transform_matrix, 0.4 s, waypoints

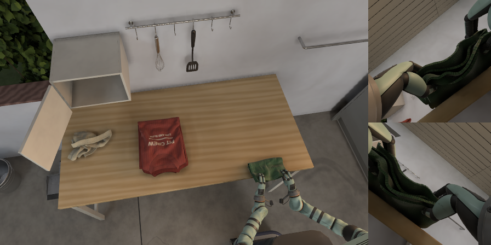R 510 -70 839, 94 20 -27, 27 0 96, 4, tips 14 30 104, 17 48 106, 0 46 105. L 508 67 839, 95 -18 -27, -27 0 -96, 6, tips 15 -33 103, 20 -51 104, 4 -52 104. Base. Camera 154 579 2335, 46 -7 -89, -14 -99 0
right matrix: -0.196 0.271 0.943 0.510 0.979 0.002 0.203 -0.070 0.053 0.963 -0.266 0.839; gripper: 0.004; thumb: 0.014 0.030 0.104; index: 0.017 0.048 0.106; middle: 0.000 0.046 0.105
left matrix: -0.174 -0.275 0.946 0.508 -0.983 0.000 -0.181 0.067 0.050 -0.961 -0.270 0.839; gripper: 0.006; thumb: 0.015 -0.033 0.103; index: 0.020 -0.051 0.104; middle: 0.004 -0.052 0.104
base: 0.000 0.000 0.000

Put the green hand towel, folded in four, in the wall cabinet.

right matrix: -0.194 0.295 0.936 0.529 0.979 0.005 0.202 -0.070 0.055 0.956 -0.290 0.880; gripper: 0.000; thumb: 0.018 0.064 0.084; index: 0.016 0.023 0.092; middle: 0.004 0.034 0.099
left matrix: -0.173 -0.296 0.939 0.528 -0.983 -0.001 -0.181 0.067 0.054 -0.955 -0.291 0.880; gripper: 0.000; thumb: 0.017 -0.063 0.085; index: 0.016 -0.030 0.094; middle: 0.004 -0.042 0.100
